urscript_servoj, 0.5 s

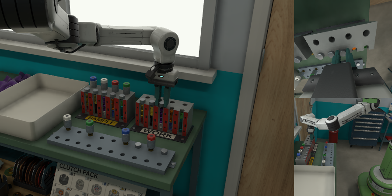R joints -32 66 90 74 -67 -83 -43, 854 -98 920, 0 0 -100, -1 -100 0, 20. Torso joints 548. Base. Camera -131 -412 1434, 84 32 -44, 36 -93 2
servoj([-0.5557, 1.1487, 1.5709, 1.2859, -1.1644, -1.4553, -0.7442])
rq_move(201)
set_torso([0.548])
set_base([0.000, 0.000, 0.0000])

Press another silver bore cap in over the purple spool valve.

servoj([-0.5486, 1.1286, 1.5753, 1.2582, -1.1484, -1.4342, -0.7298])
rq_move(227)
set_base([0.000, 0.000, 0.0001])
